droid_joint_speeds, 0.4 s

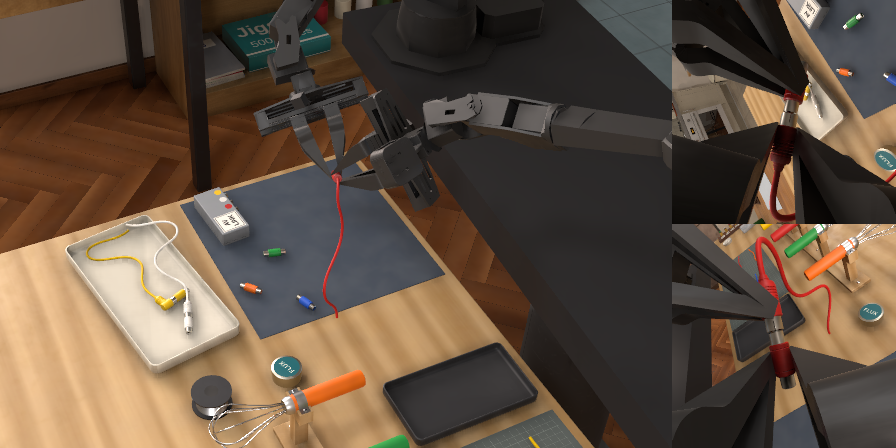R joints 33 22 95 68 50 98, 418 -60 965, -3 84 -55, 96 -14 -26, 10. L joints 61 25 84 -47 30 129, 423 -23 986, 67 -43 -60, -26 62 -74, 11. Camera 855 951 1876, -30 -68 -67, -93 38 3

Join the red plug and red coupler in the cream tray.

[0.01, 0.00, 0.00, 0.07, 0.01, 0.02, 0.92, 0.01, 0.00, 0.00, 0.02, -0.02, -0.04, 0.91]
